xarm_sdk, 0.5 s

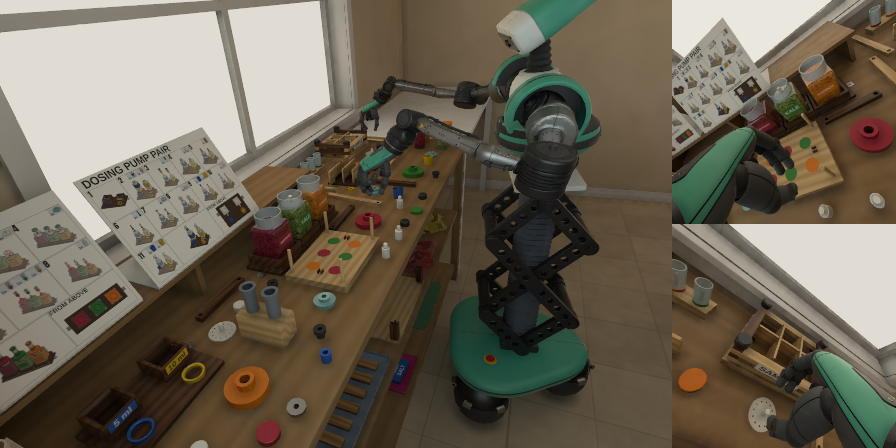R 625 -502 143, -1 -1 -100, 95 -30 -1, 37, tips 15 20 124, 24 71 125, 6 72 125, -10 40 66, -21 39 60. L 457 317 205, 0 -1 -100, -100 1 0, 16, tips 15 -31 125, 24 -62 125, 6 -62 126, -10 -40 66, -21 -39 59. Base. Camera 264 1317 670, 27 -83 -48, -96 -25 -10
right.set_servo_cartesian([624.8, -502.3, 143.3, -179.5, 0.5, 72.4])
right.set_gripper_position(327)
right.move_thumb(15.2, 19.8, 124.4)
right.move_index(23.8, 71.4, 125.4)
right.move_middle(5.8, 72.2, 125.4)
right.move_ring(-9.8, 39.8, 66.1)
right.move_little(-21.3, 38.8, 59.7)
left.set_servo_cartesian([457.3, 317.2, 205.1, 179.8, -0.5, -90.4])
left.set_gripper_position(141)
left.move_thumb(14.7, -31.3, 124.9)
left.move_index(24.1, -62.1, 125.2)
left.move_middle(5.9, -62.3, 125.5)
left.move_ring(-10.0, -40.4, 66.2)
left.move_little(-21.2, -39.0, 59.4)
base.move(0.0, 0.0, 0.0)

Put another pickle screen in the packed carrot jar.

right.set_servo_cartesian([635.3, -518.0, 76.0, -180.2, 0.4, 69.7])
right.set_gripper_position(299)
right.move_thumb(15.3, 21.8, 124.3)
right.move_index(23.7, 70.7, 125.3)
right.move_middle(6.8, 70.8, 125.2)
right.move_ring(-9.8, 40.8, 66.1)
right.move_little(-21.3, 39.4, 59.6)
left.set_servo_cartesian([457.1, 317.1, 205.1, 179.8, -0.5, -90.4])
left.move_thumb(14.8, -31.5, 124.9)
left.move_index(24.1, -62.4, 125.7)
left.move_middle(5.9, -62.8, 125.6)
left.move_ring(-10.0, -40.5, 66.4)
left.move_little(-20.9, -39.0, 59.4)
